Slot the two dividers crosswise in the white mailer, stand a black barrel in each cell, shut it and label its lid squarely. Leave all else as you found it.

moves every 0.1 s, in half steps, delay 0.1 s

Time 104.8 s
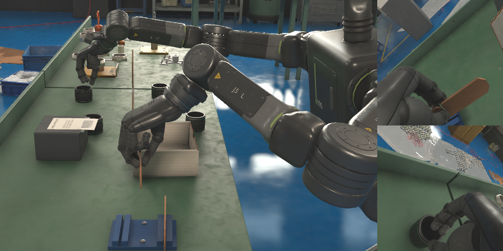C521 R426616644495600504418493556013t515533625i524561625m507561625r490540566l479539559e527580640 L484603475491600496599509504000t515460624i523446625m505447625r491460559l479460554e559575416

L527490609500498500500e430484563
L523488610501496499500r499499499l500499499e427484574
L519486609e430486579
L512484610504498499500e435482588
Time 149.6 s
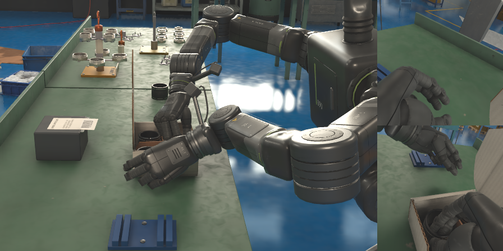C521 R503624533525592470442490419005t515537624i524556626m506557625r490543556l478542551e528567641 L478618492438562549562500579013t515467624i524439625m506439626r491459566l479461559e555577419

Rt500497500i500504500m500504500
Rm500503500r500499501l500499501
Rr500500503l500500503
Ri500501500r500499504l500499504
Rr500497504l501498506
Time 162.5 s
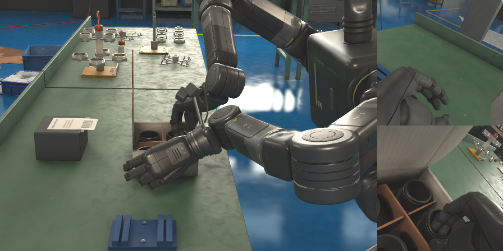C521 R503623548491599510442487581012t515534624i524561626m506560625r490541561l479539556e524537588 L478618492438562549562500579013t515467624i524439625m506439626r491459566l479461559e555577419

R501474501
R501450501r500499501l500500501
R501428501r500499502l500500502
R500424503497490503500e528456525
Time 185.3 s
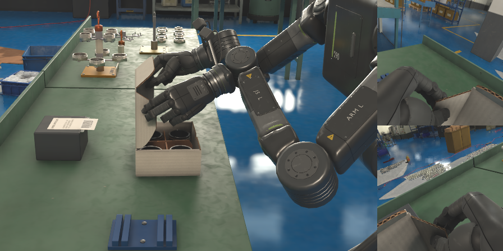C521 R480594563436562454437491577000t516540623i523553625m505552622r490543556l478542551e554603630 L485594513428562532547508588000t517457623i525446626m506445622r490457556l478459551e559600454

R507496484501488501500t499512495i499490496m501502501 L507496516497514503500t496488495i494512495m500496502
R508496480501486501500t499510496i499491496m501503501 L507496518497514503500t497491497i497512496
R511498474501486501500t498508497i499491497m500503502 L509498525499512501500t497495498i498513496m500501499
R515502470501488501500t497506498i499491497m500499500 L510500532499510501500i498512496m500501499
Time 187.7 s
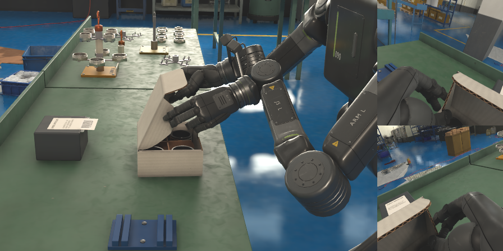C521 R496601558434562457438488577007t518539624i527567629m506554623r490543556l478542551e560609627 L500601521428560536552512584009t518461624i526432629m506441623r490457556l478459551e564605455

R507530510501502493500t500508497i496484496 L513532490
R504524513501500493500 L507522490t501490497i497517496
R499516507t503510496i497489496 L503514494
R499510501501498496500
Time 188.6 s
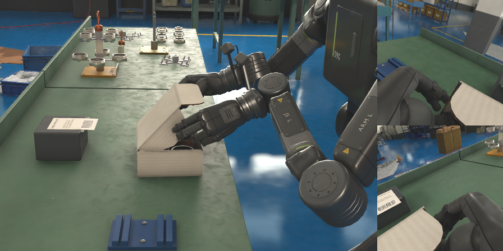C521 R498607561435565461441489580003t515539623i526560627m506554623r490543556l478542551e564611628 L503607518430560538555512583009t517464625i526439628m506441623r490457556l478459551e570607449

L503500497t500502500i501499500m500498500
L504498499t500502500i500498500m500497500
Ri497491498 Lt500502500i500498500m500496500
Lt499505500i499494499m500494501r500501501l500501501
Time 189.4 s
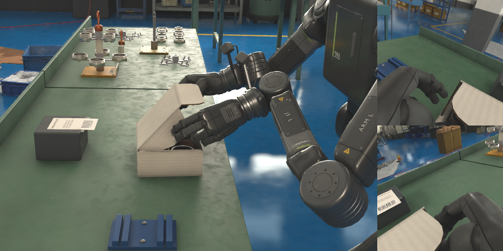C521 R498607561435565461441489580003t515539623i525560627m506554623r490543556l478542551e564611628 L504606518431562539556511582039t516478625i525425626m506424625r490459560l479461555e570606449

L544492490496504499500m501491500r500501505l500500502e511498483
L541488481492510497500t500505500i499497500m500498500e508488469
L517484477484518493500m500503500e498472459
L489478477479522490500m500504500r500500501l501500502
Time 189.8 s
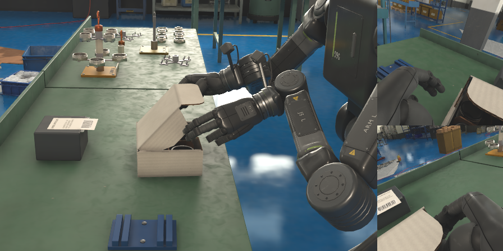C521 R498607561435565461441489580003t516539623i525560627m506554623r490543556l478542551e564611628 L513605515434564539560514579062t515491624i524415625m506412625r490460565l478461557e572606445

L476470482476526490500
L477466486476528490500
L482464490476528490500l500500501
L484462496476528490500
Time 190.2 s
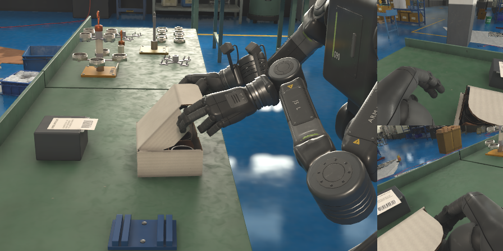C521 R498607561435565461441489580003t516539623i525560627m506554623r490543556l478542551e564611628 L509599512447575538575521563060t515491624i523416625m506416625r490460566l479461559e569597437

L486462500476528487500
L489462506476528487500e467446487
L490462510477528489500
L492462514476530490500
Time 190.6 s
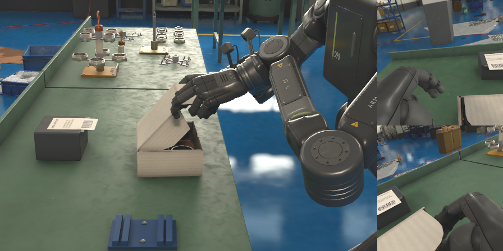C521 R498607561435565461441489580003t515539623i525560627m506554623r490543555l478542551e564611628 L507592512461586534588524542060t515491624i523416625m506416625r490460566l478461559e563587434

L493464518476530490500
L493464524477528492500
L493468530479528490500
L493472533479528490500
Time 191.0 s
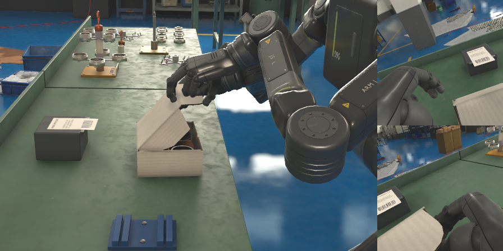C521 R498607561435565461441489580003t516539623i525560627m506554623r490543555l478542551e564611629 L506585516474593525596522518060t515491624i523416625m506416625r490460566l478461559e555577436

L492476540477530492500
L490480544477530492500
L489486551477530492500
L487496555479530493500
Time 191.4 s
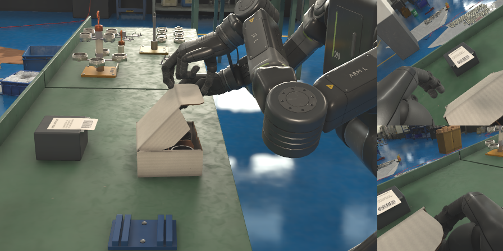C521 R498607561435565461441489580003t516539623i525560627m506554623r490543556l478542551e564611628 L505580524485598513598516494060t515491624i523416625m506416625r490460566l478461559e547569443

L486510554482526496500e472480543
L486522548486522497500
L489530534492514497500
L492532517
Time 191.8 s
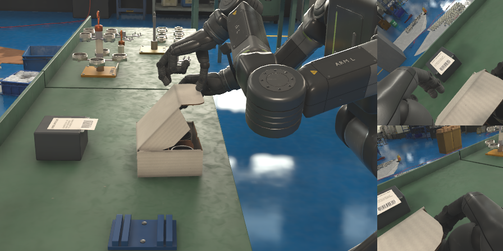C521 R498607561435565461441489580003t516539623i525559627m506554623r490543556l478542551e564611628 L502583535490599503596511474060t515491624i523416625m506416625r490460566l478461559e541565452

L496522504
hold
hold
hold
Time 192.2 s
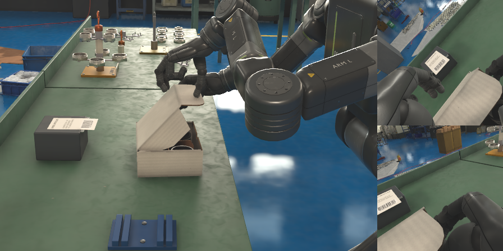C521 R498607561435565461441489580003t516539623i525559627m506554623r490543556l478542551e564611628 L501587536490599503596510473060t515491624i523416625m506416625r490460566l478461559e541567454

hold
hold
L499500499t500499500
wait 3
R500502500t502504499i499496499 L501502499
R500500500t501500500i500499500 L503502497
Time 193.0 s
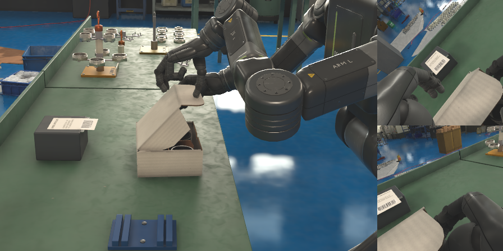C521 R498607561435565461441489580003t516539623i525559627m506554623r490543555l478542551e564611628 L501587536490599503596510473060t515491624i523416625m506416625r490460566l478461559e541567454

Rt500499500i500501500m500501500 L503504497
Rt500499500i500502500m500502500 L504504499
Rt500498499i499503499m500503500 L504502499
R503500500t500497500i499503500m500504501
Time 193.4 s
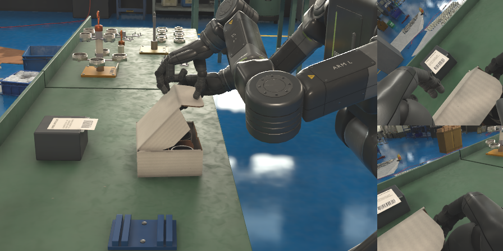C521 R498607561435565461441489580006t516537624i525561627m506555623r490543556l478542551e564611629 L501588536490599503596510473059t515490624i523416625m506416625r490460566l478461559e541568454

R517502503t500491500i499509499m500510501r500499504l500499503e504498510
R534504508500498500500t500486501i499512499m500515501
R542504514500490500500t499486501i500511499m500514501r500498507l501498506 Lt500501501
R541504524500482500500i500506499m500509501r500499504l501499503
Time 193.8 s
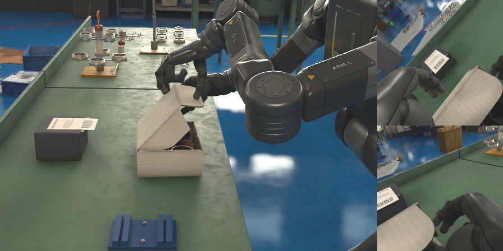C521 R502608562436566460440489579028t516526624i524571626m506568624r490542559l478541553e565610631 L501588536490600503596510473059t515490624i523416625m506416625r490460566l478461559e541568454

R523502545500482500500 L503500500
R496502561501482499500m500502500r500500502l500500502e533438600 L503502500t499501500
R456504541506476497500r500499503e506432579 L503504500
R421506509508468494500r500500502e479442544 L501504499
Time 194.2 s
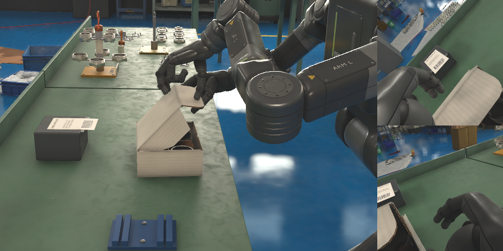C521 R505609572443566452429489570040t515520625i524575625m506574625r490540563l478540557e573603647 L502589536490599503596510473060t515490625i523416625m506416625r490460566l478461559e541568454

R408504488508464491500r500500502l500500502e463452520 L500504497t500501499
R411498485508464491500e458456509 L500504497t501501499
R422492485508464491500 L501504499
R429488483508464491500l501499501
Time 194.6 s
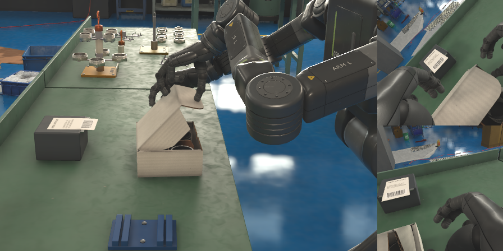C521 R487610570460572444413490549040t515519625i524575625m506574625r490540566l478540559e567592653 L502590536490600502596510473061t515491624i523416625m506416625r490460566l478461559e541569454

R439484482510464490500 L504502499
R446482478510464490500 L503504497
R455480472510464490500 L503504497
R460484466508464491500 L503504497t501500500
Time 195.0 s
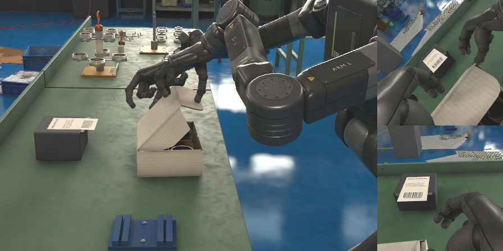C521 R475608566481578441403495524040t515519625i524575625m506574625r490540566l479539560e557584652 L502591536490600503596510473060t515491624i523416625m506416625r490460566l478461559e541569453

R467488459508464491500
R474492452508466491500 L504502499t501500501
R477498444508464491500 L503504500
R480506435510464493500
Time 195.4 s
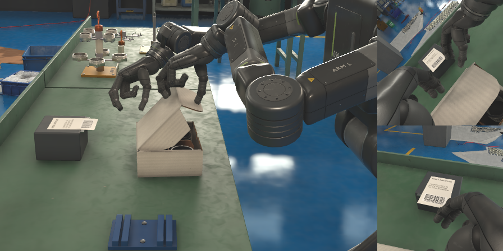C521 R468606558502583444400501498040t515519625i524575625m506574625r490540566l479539560e546579645 L502591536490600502596510473060t515491624i523416625m506416625r490460566l478461559e542570453

R483514427510464493500e447488431 L503504497
R484520419507466493500e449490421 L504504499t500499500
R484526414507466493500 L504504499
R487532414507466493500 L503502500
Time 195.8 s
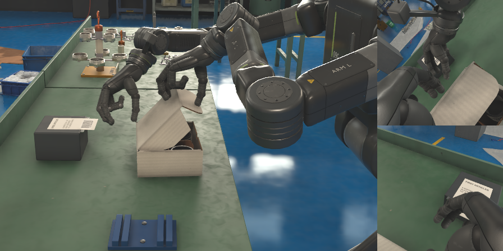C521 R465610542521585451404508472040t515519625i524575625m506574625r490540566l479539560e535576630 L502592536490600502596510473060t515491625i523416625m506416625r490460566l478461559e542570453

R495538434506474497500 L501504499
R503540460504484499500 L501504499
R513536484 L503510500
R517526497 L503516500
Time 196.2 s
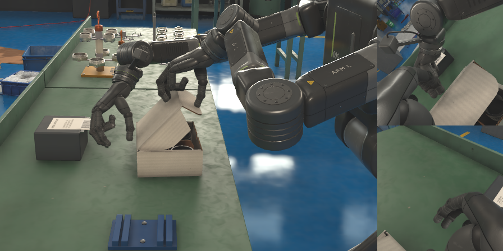C521 R464619530531586459411512457040t515519625i524575625m506574625r490540566l479539560e530577614 L502593536490600503596510473059t515490625i523416625m506416625r490460566l478461559e542571453

R513514504 L500524500t500500499
L497530500t500500499
R503500500 L496534499
L494532497
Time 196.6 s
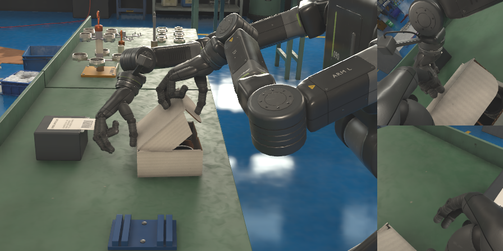C521 R466621530531586459410512457040t515520625i524575625m506574625r490540566l479539560e531580614 L502599537491600503596510473061t515492624i523416625m506416625r490460566l478461559e543574453

Rt500499500 L492532497e506510494
L489534497
L487536496t499494501
Rt500498499 L492536497499498501500t498493501
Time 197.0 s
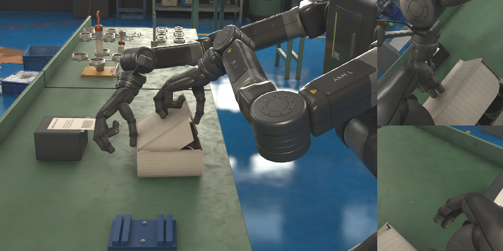C521 R466621530531586459410512457039t515521625i524575625m506574625r490540566l479539560e531580614 L500605536490599503596511473065t516495624i523415625m506416625r490460566l478461559e544576452

L497534497500500503500t498493501
Rt500497500 L503532497500500506500t499490500i500504500m500503500r500500499
L507526499500500506500t499488500i500505500m500504500r500500497l501500498
L508522497500500506500
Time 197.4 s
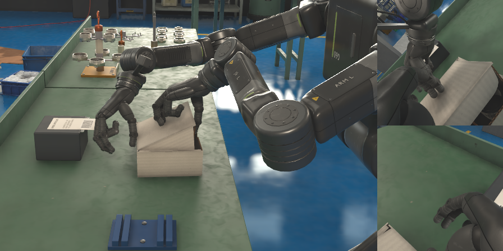C521 R466621530531586459411512457039t515521624i524575625m506574625r490540566l479539560e531580614 L500610536484599504595516474066t516496624i523414625m507416625r490460566l478461559e546580451

Rt501496500 L508518497500500503500l500500498
Rt501497500 L508514497499500501500r500499498l500499498
hold
L504510499
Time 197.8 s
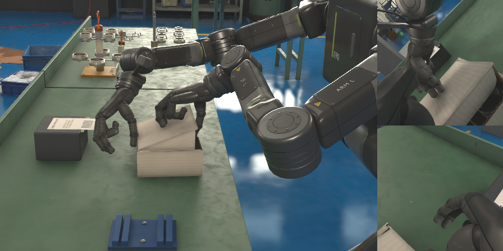C521 R466622530531586459411512457041t515519624i524575625m506574625r490540566l479539560e531580614 L500611536479597506594522474063t516493625i524414625m507415625r490459562l479460556e548582450

Rt500498501 Lr500500499
hold
Rt500501500i500497500m500498500 Ll500500499
R501498499t500504500i500498500l500500499 L506510497499500493500t500496500i500502501m499501501r500500501l500500501
Rt500512498i499494499m500495499r500500498l500501498 L507510496497502492500t499503500i500496501m500495501r500500502l500501502
Rt501521495i499491498m500491497r500500497l501500497 L510510496497502489500t499507500i500493501m500491501r500499503l500501504
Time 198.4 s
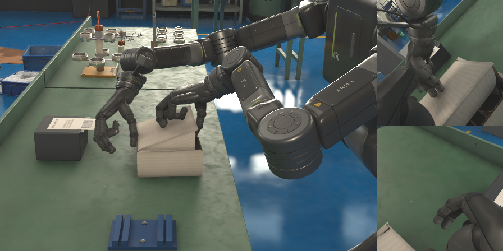C521 R466622530531586459410512457037t516521624i524573625m506573625r490540566l479539559e531580614 L501611536479598506594522474064t516493625i524413625m507414625r490459562l478460556e549582450

R500498500t501520495i499490498m500490497r500500497l501500497 L508508497496500487500t498507500i500493500m500492501r500500502l501501503
Rt499492501i500503501m500502501r500500502l500500502 L506508497496500487500t497505499i500494499m500494500r500500502
Rt499485504m500506503r500500502l500500502 L507506499496500487500m499497499
Rr500500502 L507508499496500487500t499500500m499498500r500501501
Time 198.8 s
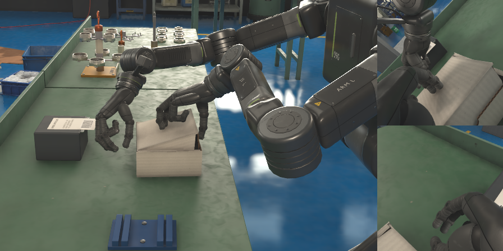C521 R466622530531586459410512457020t516533622i523567624m506567624r490540564l479539558e531580614 L503612536485599505595515473081t515501624i524406625m507405625r490459565l479461559e548582450

Rr500500501l500500501 L507508499494500486500t500499500i500498500
Rt500498500 L506510500494500483500m500501500
R500494500 L503512500494500480500m500503500
R494482500 L501514501494500477500i500501500m500504501
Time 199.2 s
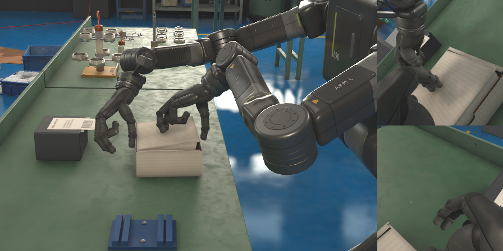C521 R466622530531586459410512457034t515523624i523571625m506571625r490540566l479539560e531580614 L504614536495600502596506473083t515501624i524404625m506401625r490460566l479461559e547581451

R489466503 L501512501493500479500m500505501
R490450510501502507500 L503508500494500486500i500502500m500506501
R493442518504506513500 L504504499m500506501e494492503
R494456520506512520500 L507492499m500507501e494488500
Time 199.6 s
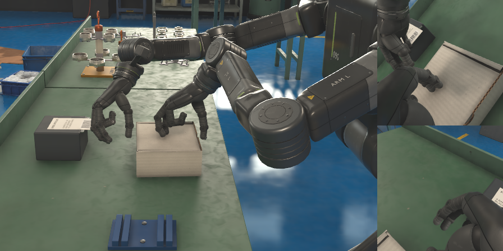C521 R464614532528587459410509458034t515522624i523571625m506571625r490540566l479539560e530577615 L503615536505600498596495473082t515501624i524405625m506402624r490460566l479461559e545580454

R493476518507516527500 L504476496m500508501
R493488516507516532500 L491458486501510499500m500505501
R494492514509516534500e511500528 L479452470501522501500m500499500
R494492514510516532500 L470466456503530503500m500497500
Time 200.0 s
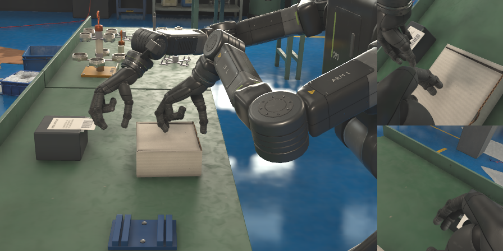C521 R461610536505592462405492469034t515522624i523571625m506571625r490540566l479539560e531575622 L503609534506600498595494468078t515501624i524405625m506409626r490460566l479461559e544576453

R494492514509516531500 L466480452503534503500
R494494514509518531500 L464488451503536503500m500498500
R493492516507518532500 L463488449503536503500
R493492516507518532500 L463488449503536503500
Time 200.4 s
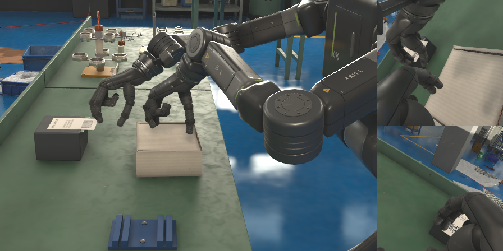C521 R458608539479593469406472479034t515522624i523571625m506571625r490540566l479539560e534577626 L495605524503600498584496445080t515501624i524405625m506406625r490460566l479461559e548572443

R493492516509516531500 L464488451501536504500
R494492514510516532500 L466488452501536504500
R492492514509518534500 L469490458503532503500
R492494514509518534500e510528490 L476492468503524503500
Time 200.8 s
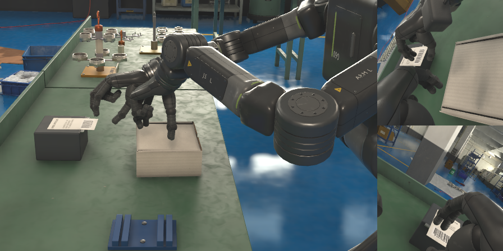C521 R456607543455587478413452488034t515522624i523571625m506571625r490540566l479539560e537583626 L487603513501600499567499426080t515501624i524405625m506406625r490460566l479461559e551570437

R490494516509518534500e508524489 L486494477500516503500
R493494516510518532500 L494496489500508503500
R493496516509516531500
R493512513507514527500
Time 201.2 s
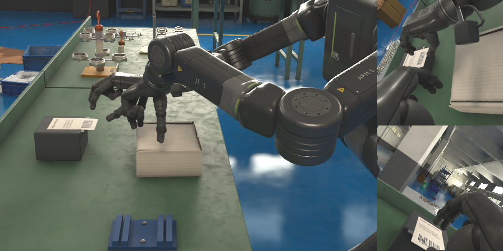C521 R453605546434574491426433495034t515522624i523571625m506571625r490540566l479539560e539589624 L484602509499600500559501419080t515501624i524405625m506406625r490460566l479461559e552569436

R493530510504512521500
R496536504503506511500
R500536503
R503520500 L501498501
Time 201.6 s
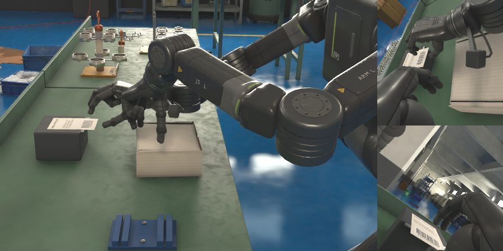C521 R451611548425566497434425497034t515522624i523571625m506571625r490540566l479539560e542595620 L484603509499600500559501420080t515501624i524405625m506406625r490460566l479461559e552569436

R503506500
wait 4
R500498503 L504498501
hold
L503498503499500499500
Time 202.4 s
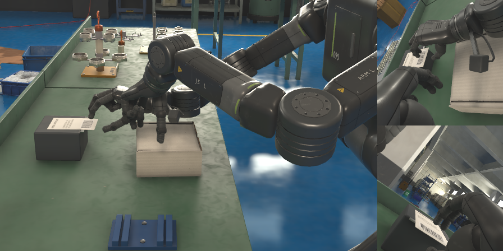C521 R451613548425566497434425497034t515522624i523571625m506571625r490540566l479539560e543596620 L484603509499600500559501420080t515501624i524405625m506406625r490460566l479461559e552569436

hold
hold
R496502501t500503500i500498500m500497500 Lt500496500i500504500m500503500
R489506503t500505500i500495500m500495500 Lt500494500i500506500m500505500
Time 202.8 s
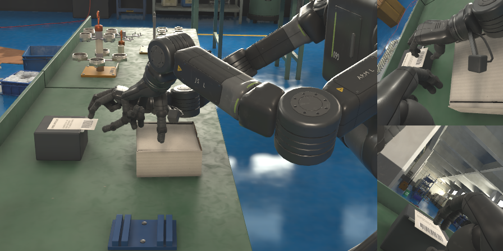C521 R451613548425566497434425497034t515522624i523571625m506571625r490540566l479539560e543596620 L484603510500600500559500420080t515501624i524405625m506406625r490460566l479461559e551569436

R479504502499500501500t500505500m500495500 Lt500494500i500506500
R475500500t500504500i500495500m500494500 Lt500494500i500506500m500505500
R480498500t500504500i500495500m500495500e490490490 Lt500494500i500506500m500505500
R490496499t500504500i500495500m500494500 Lt500495500i500506500m500505500
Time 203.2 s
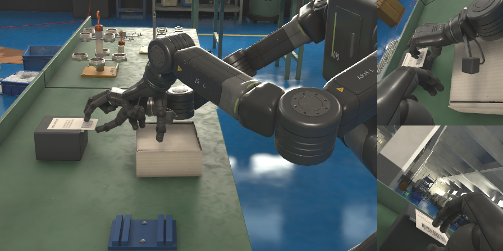C521 R446615549425566497435424498024t515527624i523566625m506565626r490540566l479539560e542596618 L484603510500600500559500420067t515494624i524412625m506411625r490460566l479461559e551569436

R497492500t500504500i500495500m500494500 L503498500t500495500i500506500m500505500
R501490501t500504500i500495500m500494500 Lt500495500i500505500m500505500
R503486503t500504500i500495500m500494500 Lt500496500i500505500m500505500
R503486500t500504500i500495500m500494500 Lt500496500i500505500m500505500
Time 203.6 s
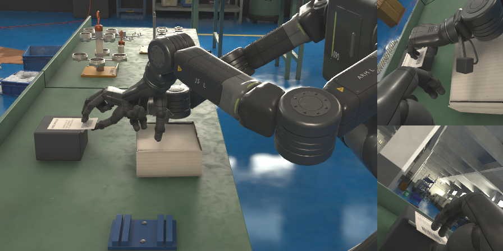C521 R445614549424565497435424498012t515532624i523560625m506558626r490540566l479539560e541595617 L484603510500600500559500420054t515488624i523420625m506418626r490460566l479461559e552569436

R503486500t500504500i500495500m500494500 Lt500496500i500505500m500505500
R503488500t500505500i500495500 Lt500496500i500504500m500505500
R501492501t500505500i500495500 Lt500496500i500504500m500505500
R501492501t500505500m500499499 Lt500496500i500504500m500505500
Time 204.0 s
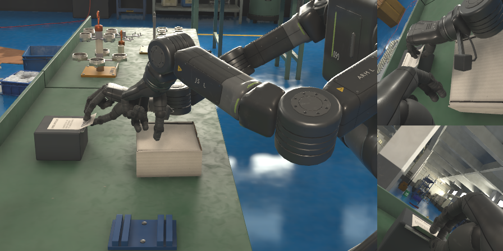C521 R445612549424565497435424498002t515536625i523554626m506552626r490540566l479539560e540594618 L484603510500600500559500420043t515483624i523426625m506424626r490460566l479461559e552569436

R507484501t500506500 Lt500496500i500504500m500506500
R516468501t500505498i500497499m500495498l500500499 Lt500496500i500504500m500505500
R521452501t500508497i499495498m499493497r500500497l500500498 Lt500496500i500504500m500506500
R527440501t501510495i498493497m499492496l501500497e492480517 Lt500496500i500504500m500506500
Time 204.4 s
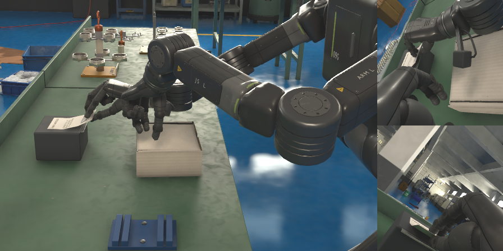C521 R446608549424565497435424498000t515540625i524552626m506552626r490540566l479539560e540593619 L484603510500600500559500420033t515479624i523431625m506431626r490460566l479461559e552569436

R538432498501500501500t501512496r500500497e492478520 Lt500496500i500504500m500506500
R551436494t501513496r500500497l501501497e497484517 Lt500496500i500504500m500506499
R571460486500498503500m500494498r500500497e507502513 Lt500496500i500504500m500506499
R586482476499496504500r500500497l500500498e514516508 Lt500496500i500504500m500505500
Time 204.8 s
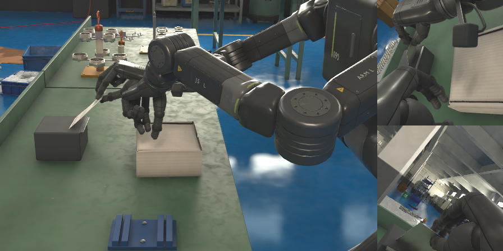C521 R454595548424565497435424497000t515539625i523551625m506550625r490540562l479539556e539590623 L484603510500600500559500420022t515474624i523436625m506438625r490460566l479461559e552569436

R596498471500494503500i499494498r500500497l500500498e517524503 Lt500496500i500504500m500504500
R599500471501494504500e518526499 L500498503t500496500i500504500m500504500
R597504473501496504500r500501497l500501498e518528493 L497498514t500495500i500504500m500505500
R595504476499496504500e518528490 L494498528t500495500i500505500m500504500
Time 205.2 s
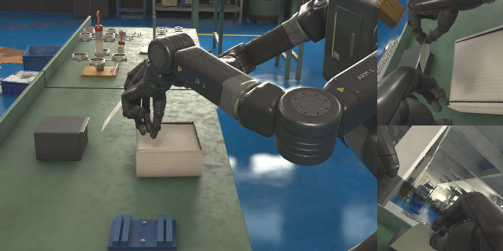C521 R473593542422563494437422495000t515539625i524551625m507550626r490540559l479540554e543594624 L484603510500600500559500420012t515470624i524440625m506444625r490460566l479461559e551569436

R592508484e521528496 L490500550t500495500i500505500m500504500
R583512495t501513495r500501499l500501499e523526500 L485502567501502501500t500495500i500505500m500503500
R565510503 L482502575t500495500i500505500
R544506504 L483500571500500500500t500495500
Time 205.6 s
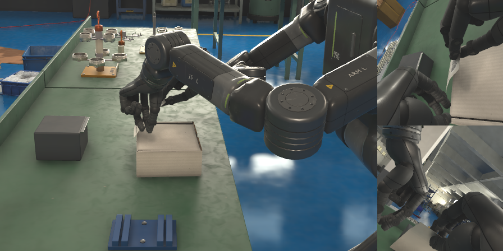C521 R492595539421561492439421494000t515539625i524550625m507550626r490541557l478541552e547600623 L482603519500600500559500419001t515464624i524446625m506449625r490460566l479461559e547569443

R524504501r499501499l500501499 L489500557t500495500
L493500538t500498499i500502499m500501499
L496500518t500494498i499504499m500503499r500499499l500500499
Lt501490496i498506498m500505497r500500497l500500497
